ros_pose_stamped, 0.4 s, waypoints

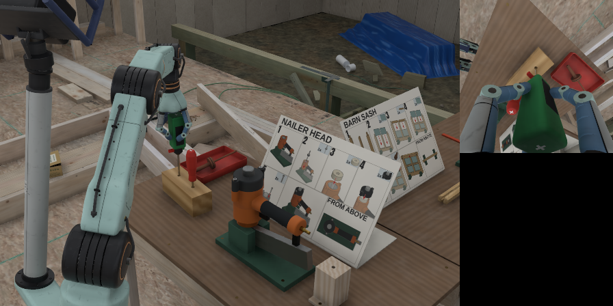R 417 415 216, 3 0 -100, 98 18 2, 36, tips 0 -18 142, 13 27 144, -29 -7 142. Base. Camera -374 -888 971, 54 70 -48, 79 -61 -1
pose: {position: {x: 0.4171, y: 0.4152, z: 0.2155}, orientation: {x: 0.641, y: 0.768, z: 0.007, w: 0.011}}
gripper: {position: 0.0359}
thumb: {thumb_x: 0.0000, thumb_y: -0.0183, thumb_z: 0.1424}
index: {index_x: 0.0130, index_y: 0.0266, index_z: 0.1436}
middle: {middle_x: -0.0291, middle_y: -0.0072, middle_z: 0.1417}
base: {forward: 0.0000, left: 0.0000, turn_left: 0.000}

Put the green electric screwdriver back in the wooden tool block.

pose: {position: {x: 0.4172, y: 0.4152, z: 0.2079}, orientation: {x: 0.641, y: 0.768, z: 0.007, w: 0.011}}
gripper: {position: 0.0205}
thumb: {thumb_x: 0.0000, thumb_y: -0.0022, thumb_z: 0.1334}
index: {index_x: -0.0110, index_y: -0.0004, index_z: 0.1236}
middle: {middle_x: 0.0059, middle_y: -0.0042, middle_z: 0.1277}
base: {forward: 0.0001, left: 0.0001, turn_left: 0.000}
